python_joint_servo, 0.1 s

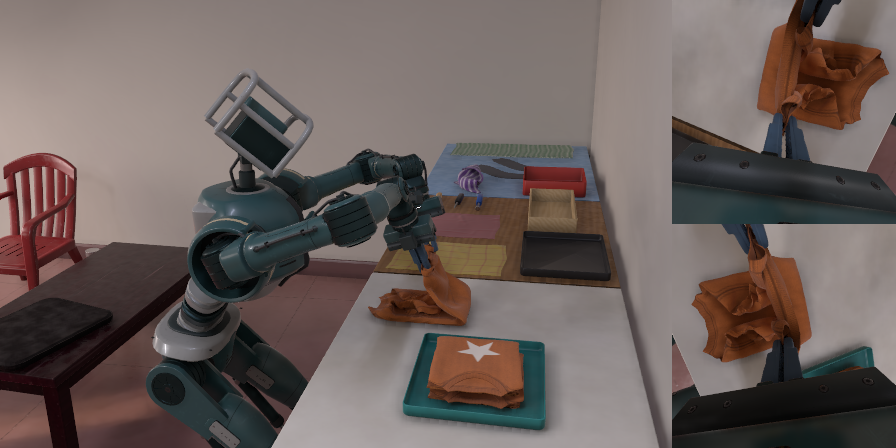R joints 115 18 -98 106 -86 70 3, 436 32 140, 33 21 -92, 94 -10 31, 3. L joints 99 54 -81 118 92 -82 -29, 445 162 139, 30 -23 -93, -95 3 -31, 7. Torso joints 218. Base. Camera 554 -1613 781, -18 93 -31, 98 18 -3
right.servo_j([2.006, 0.323, -1.716, 1.858, -1.508, 1.223, 0.060])
right.gripper.move(0.003)
left.servo_j([1.725, 0.943, -1.414, 2.061, 1.606, -1.436, -0.502])
left.gripper.move(0.007)
torso.move(0.218)
base.move(0.000, 0.000, 0.000)

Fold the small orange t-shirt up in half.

right.servo_j([2.010, 0.325, -1.720, 1.923, -1.537, 1.212, 0.128])
right.gripper.move(0.000)
left.servo_j([1.716, 0.978, -1.410, 2.132, 1.598, -1.429, -0.465])
